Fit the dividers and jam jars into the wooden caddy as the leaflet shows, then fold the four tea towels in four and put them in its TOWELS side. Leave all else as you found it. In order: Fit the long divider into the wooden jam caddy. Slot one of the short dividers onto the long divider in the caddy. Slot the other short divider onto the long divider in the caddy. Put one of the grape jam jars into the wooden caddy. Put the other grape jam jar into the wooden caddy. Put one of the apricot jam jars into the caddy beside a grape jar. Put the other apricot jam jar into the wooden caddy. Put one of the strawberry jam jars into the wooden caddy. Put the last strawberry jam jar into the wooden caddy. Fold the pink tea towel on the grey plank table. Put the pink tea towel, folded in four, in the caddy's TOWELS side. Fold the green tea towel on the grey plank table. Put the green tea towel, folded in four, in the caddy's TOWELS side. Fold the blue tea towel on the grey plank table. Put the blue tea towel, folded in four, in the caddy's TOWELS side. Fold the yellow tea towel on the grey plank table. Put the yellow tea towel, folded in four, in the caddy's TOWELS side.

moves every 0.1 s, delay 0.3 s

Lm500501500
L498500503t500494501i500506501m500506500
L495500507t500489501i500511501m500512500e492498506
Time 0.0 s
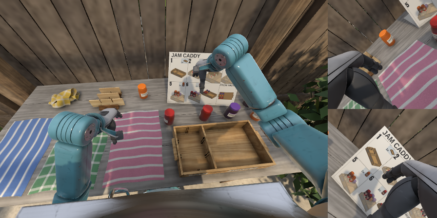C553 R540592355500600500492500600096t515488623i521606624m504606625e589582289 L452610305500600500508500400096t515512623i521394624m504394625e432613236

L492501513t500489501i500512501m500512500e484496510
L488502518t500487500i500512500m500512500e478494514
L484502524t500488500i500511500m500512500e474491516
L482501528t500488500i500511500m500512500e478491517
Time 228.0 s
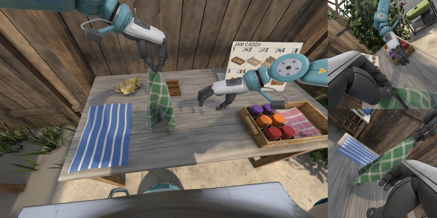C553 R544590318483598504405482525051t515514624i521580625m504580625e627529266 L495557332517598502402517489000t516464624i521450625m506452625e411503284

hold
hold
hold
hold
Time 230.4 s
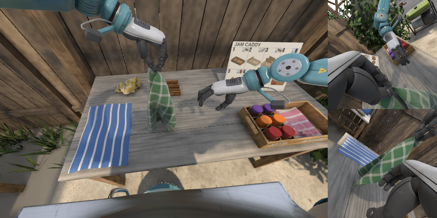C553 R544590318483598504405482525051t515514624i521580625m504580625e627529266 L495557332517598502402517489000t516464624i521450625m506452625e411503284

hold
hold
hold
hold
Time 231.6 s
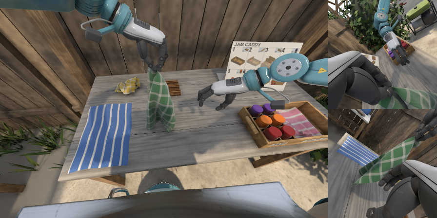C553 R544590318483598504405482525051t515514624i521580625m504580625e627529266 L495557332517598502402517489000t516464624i521450625m506452625e411503284

R499500501499502501500 L500498500
R498502502497503504500e502508500 L499496501500498500500
R497504503495505507500 L498494502500497500500
R496505504494508509500 L497493502500496500500
R494506504493510512500 L497491503500495500500
R494507504492511514500 L496489503500494500500
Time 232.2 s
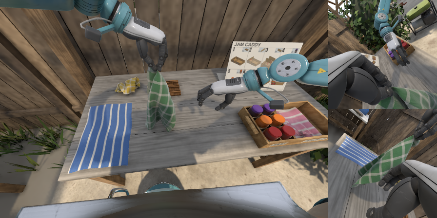C553 R544590318481598503406481527051t515514624i521580625m504580625e627530266 L495556332517598502402517488000t516464624i521450625m506452625e411502284

R494507505491511514500 L496488503500494500500
R494507505491511514500 L497488503500494500500
R493508504491511514500 L497488503500495500500
R494508504491511514500 L496489503500495500500
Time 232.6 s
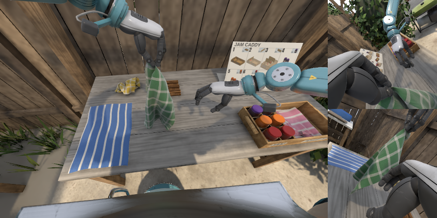C553 R541593320465594497414469541051t515514624i521580625m504580625e628534266 L494553334517598503403517481000t516464624i521450625m506453625e411500282

R493508504491511514500 L496489503500494500500i497522489
R493508504491512514500 L496488503500494500500
R493508504491512514500 L496488504500494500500
R493508504491511514500 L496488504500494500500t503467484
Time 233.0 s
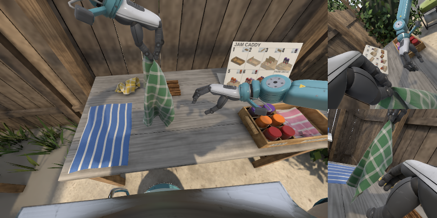C553 R538595322446584492429460559051t515514624i521580625m504580625e628541266 L492548335517598505405517473000t516464624i521450625m506453625e410496279

R493508504491511514500 L497489503500494500500
R492508503491511514500 L497489503500494500500
R492509503491511514500 L497489503500494500500
R492509503491512514500 L496488503500494500500
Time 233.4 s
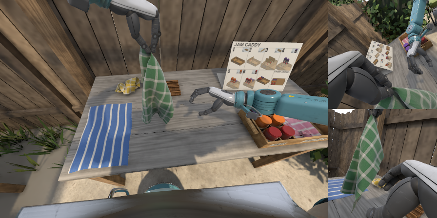C553 R534598323429570492449457574051t515514624i521580625m504580625e628549264 L490543337516598506408518465000t516464624i522450625m506453625e411492276

R493509503491512514500 L496488503500495500500
R493509503491512514500 L496489503500495500500
R492509503491511514500 L496489504500494501500
R492509503491511514500 L496488504500494501500
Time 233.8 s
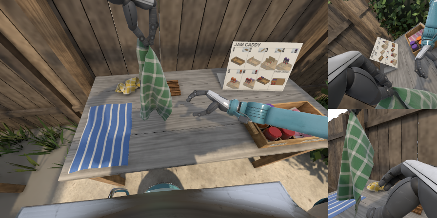C553 R530601325416554496470459586051t515514624i521580625m504580625e627561261 L489538338516598508411518457000t516464624i522450625m506453625e411489273

R492508503491512514500 L497488503500494500500
R492508503491512514500 L497489503500494500500
R492509502491511514500 L496488503500494500500
R491509503491511514500 L496488503500494500500
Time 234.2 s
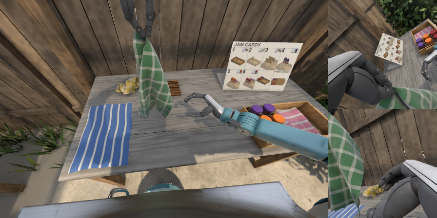C553 R527604327407536505492467594051t515514624i521580625m504580625e622576255 L487534339515599509415517450000t517464624i522450625m506453625e413486271

R491509503491512514500 L496488504500494500500
R491508502491512513500 L496489504500494500500
R492507502492510512500 L497490503500495500500
R493506502493508510500 L498492502500496500500
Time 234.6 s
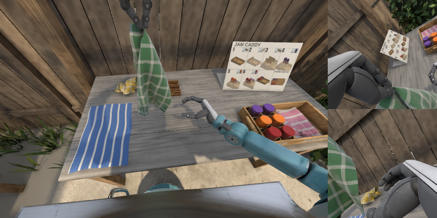C553 R523606328403518517513480597051t515514624i521580625m504580625e612592244 L486529341514598510420517443000t517464624i522450625m506453625e414483268

R495505501495506508500 L498494502500497500500
R497503500497505505500 L499496501500498500500
R498501500
R499500500499501501500 L500499500
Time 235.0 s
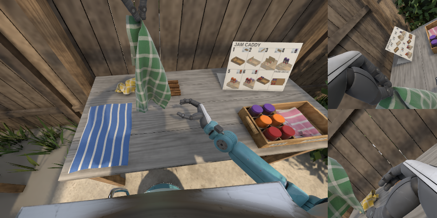C553 R520609330404504529529496596051t515514624i521580625m504580625e597605233 L485525342514598511424517437000t517464624i522450625m506453625e416480266

hold
R500500500
hold
hold
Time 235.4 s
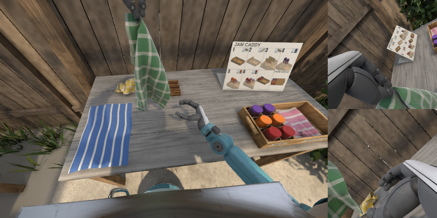C553 R519610330406500534534500594051t515514624i521580625m504580625e592607229 L484524342513598511425517436000t517464624i522450625m506453625e416480265

hold
hold
R499499500
hold
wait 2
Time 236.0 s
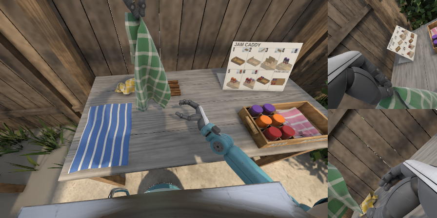C553 R519610330406500534534500594051t515514624i521580625m504580625e592607229 L484524342513598511425517436000t517464624i522450625m506453625e416480265

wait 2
R494499501
R486498503
R476497505
R470497506
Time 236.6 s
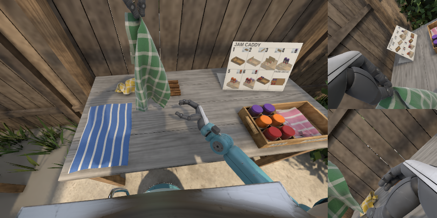C553 R519609330406500534534500594051t515514624i521580625m504580625e592607229 L484524342513598511425517436000t517464624i522450625m506453625e416480265

R467496506
R468496506
R475497505
R483497503
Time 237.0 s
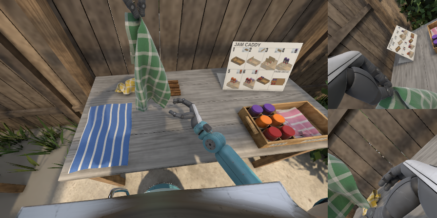C553 R510608332406500534534500594051t515514624i521580625m504580625e581611230 L484524342513598511425517436000t517464624i522450625m506453625e416480265

R492498502
hold
R500501500
hold
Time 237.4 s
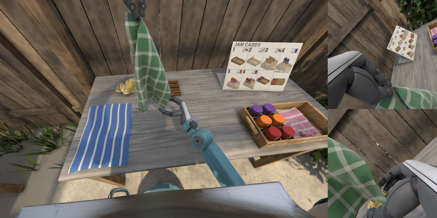C553 R499607334406500534534500594051t515514624i521580625m504580625e569614231 L484524342513598511425517436000t517464624i522450625m506453625e417480265

hold
hold
hold
R501500500
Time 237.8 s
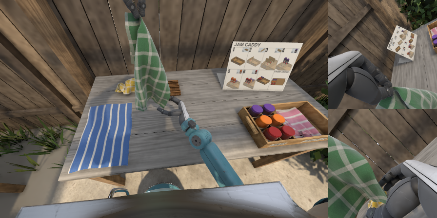C553 R499607334406500534534500594051t515514624i521580625m504580625e568614231 L484524342513598511425517436000t517464624i522450625m506453625e416480265

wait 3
Rt500506500i500495500m500495500
hold
Ri500495500
Rt500504500i500495500m500495500
Rt500503500i500495500
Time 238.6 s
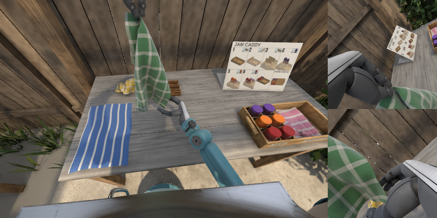C553 R499607334406500534534500594049t515515624i521579625m504579625e568614231 L484524342513598511425517436000t517464624i522450625m506453625e416480265

Ri500495500m500496500
Rt500503500i500495500m500496500
Rt499503500i500495500m500496500
Rt499503500i500495500m500496500
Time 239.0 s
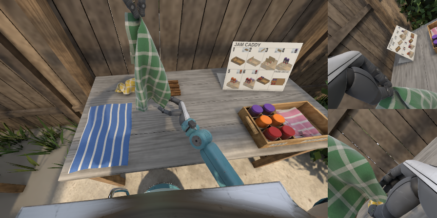C553 R499607334406500534534500594037t516521624i521572625m504572625e568614231 L484524342513598511425517436000t517464624i522450625m506453625e416480265

Rt500503500i500494500m500496500
Rt500504500i500494500m500496500
Ri500494500m500496500
Rt500504500i500494500m500496500
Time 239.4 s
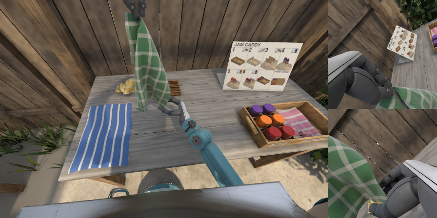C553 R499607334406500534534500594028t515524624i521566626m504568625e568614231 L484524342513598511425517436000t517464624i522450625m506453625e416480265

Rt500504500i500494500m500496500
Rt500504500i500494499m500496500
Rt500504500i500494499m500495500
Rt500504500i500495500m500495500
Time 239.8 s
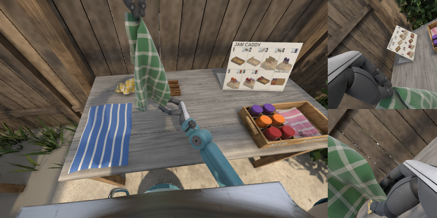C553 R499607334406500534534500594019t515527624i521559626m504563625e568614231 L484524342513598511425517436000t517464624i522450625m506453625e416480265

Rt500504500m500495500
Rt500504500m500495500
Rt500504500m500495500
Rt500504500m500496500
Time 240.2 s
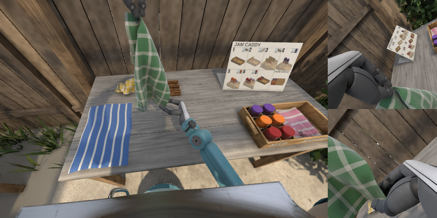C553 R499607334406500534534500594008t515532624i521552625m504558625e568614231 L484524342513598511425517436000t517464624i522450625m506453625e416480265

Rt500504500i500496499m500495500
Rt500505500m500495500
Rt500506500
Rt500507500
